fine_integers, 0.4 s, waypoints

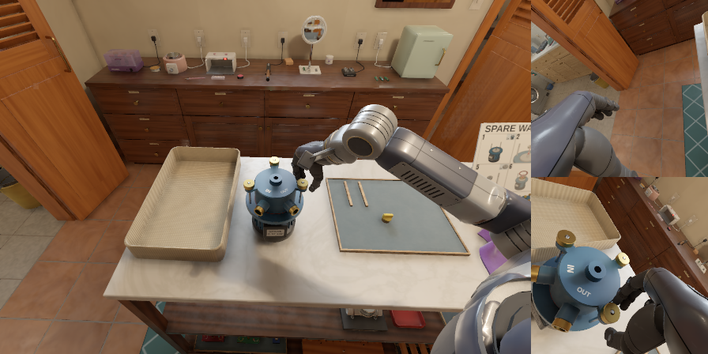R 494 -197 204, 0 -1 -100, 95 30 -1, 32, tips 15 23 124, 22 71 125, 7 70 125, -10 40 66, -21 39 60. L 378 438 309, 0 1 -100, -94 -35 -1, 96, tips 15 12 123, 21 -106 124, 4 -106 125, -13 -107 122, -28 -104 102. Base. Head -12 45. Camera 100 -9 638, 70 -15 -70, -21 -98 0
49438,-19687,20367,18514,25314,-162,3207,1465,2349,12394,2162,7091,12507,650,7021,12501,-980,4028,6571,-2144,3926,5960,37825,43769,30933,-25716,17920,2,9600,1503,1203,12307,2109,-10569,12422,399,-10622,12529,-1252,-10690,12154,-2811,-10438,10221,0,0,0,-2075,7868

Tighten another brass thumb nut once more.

49167,-18624,20427,10493,29590,-23,3095,1455,2366,12394,2461,6932,12507,645,6977,12489,-982,4030,6560,-2139,3964,5890,37768,44225,30738,-25741,17919,-18,9600,1503,1203,12307,2109,-10569,12422,399,-10622,12529,-1252,-10690,12154,-2811,-10438,10221,-15,34,19,-2077,7867
